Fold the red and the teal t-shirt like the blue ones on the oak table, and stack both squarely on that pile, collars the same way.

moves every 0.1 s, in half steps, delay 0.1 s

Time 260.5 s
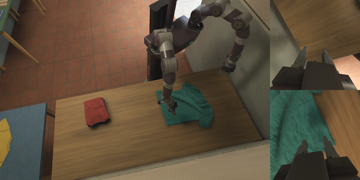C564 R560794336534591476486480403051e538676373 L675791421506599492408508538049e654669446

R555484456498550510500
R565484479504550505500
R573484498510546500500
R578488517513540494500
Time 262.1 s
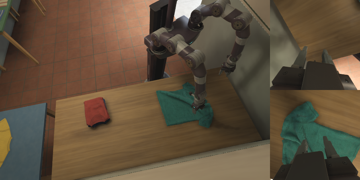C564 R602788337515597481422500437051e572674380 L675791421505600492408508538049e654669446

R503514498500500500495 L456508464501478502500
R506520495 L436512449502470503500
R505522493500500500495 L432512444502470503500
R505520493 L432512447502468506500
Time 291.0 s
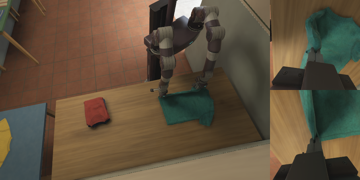C564 R536810380500600500518500402005e536683384 L613791390500600501534500406006e611673425

R500502497 L507518464500476500500
R500502497e497504500 L506518462500474500500e505534478
R502500496e502504493 L507518464497474500500
R502502496e503504482 L506524469497478500500
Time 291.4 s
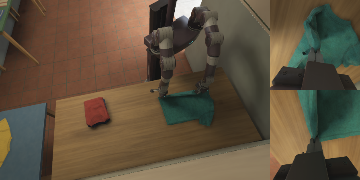C564 R536811378500600500518500402005e536684384 L614795382500600501550501413005e612681421

R502504499 L505530478498484501500
R502502499 L505530481497484500500
R502502499 L505530481499484498500
R500502500 L503532482500484500500
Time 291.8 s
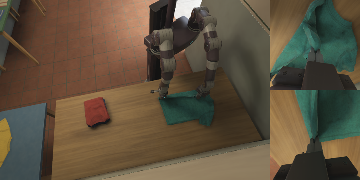C564 R536812377500600500518500402005e536685381 L615802374500600500564500423005e613690419

R502504499 L505532481498484501500
R502504499 L505532481497484500500
R502502499 L505530481497486500500
R500500500 L502518490
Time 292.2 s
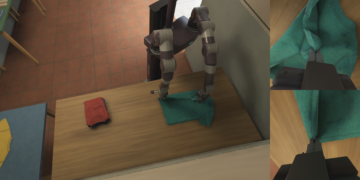C564 R536813376500600500518500402005e536686381 L616810370500600500573500432005e613703419

L502504499500498500500
hold
hold
hold
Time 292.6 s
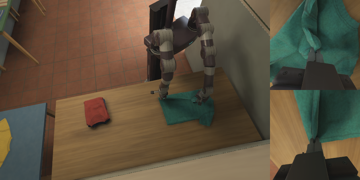C564 R536813376500600500518500402005e536686381 L616812368500600500576500435005e613708420

hold
L501498504
hold
L501498504
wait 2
R504498492500500500525 L510500497500500500524
R505498483 L521502494
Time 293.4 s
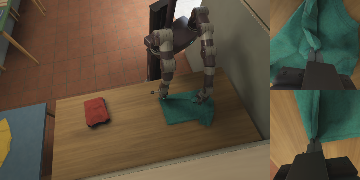C564 R536813376500600500518500402005e536686381 L617812368500600500576500434005e613708420

R505498481e503502485 L524500491494500499500
R506498475e503502482 L522498492490500498500
R505498478e503502485 L518498493490500498500e506496501
R505498478e505502483 L519498495490500498500e509490495
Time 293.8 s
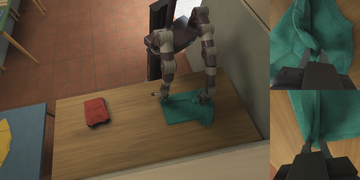C564 R537813371500600500518500402030e537686378 L621812366501600497576497435029e615710421

R505498478 L521496494489500499500
R505498478e504500476 L519496492489500499500e509492498
R505498478 L519496492490500498500
R505496478 L519494492490500498500
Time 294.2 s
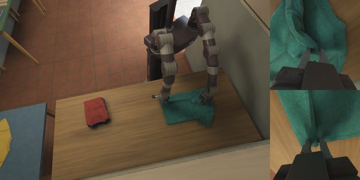C564 R538813366500600500518500402030e538687374 L625813364502599490576492435029e618707420

R505482481 L516482495
R503470485 L513468497
R503464485 L512464498
R503464488 L510464500500502500500
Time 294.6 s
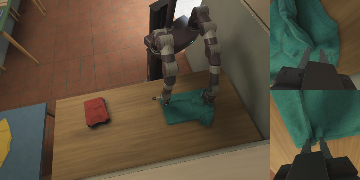C564 R539811361500600500518500402030e538684373 L629810361503599485575488435029e620703420

R501470489 L509470508502512499500
R500476490500500500503 L507476515503526498503
R500478490 L507478518503532498500
R501478492 L506478521503532498500
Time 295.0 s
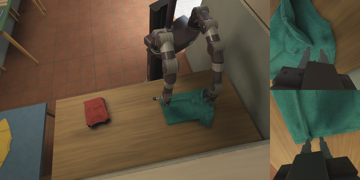C564 R539804358500600500518500402030e538678373 L631803362503599486571488430029e621696419

R499478493 L506478521503532498500
R499478493 L506480521503532498500
R501478492 L505478519503532498500
R500478490500500500503 L505478519503532498500
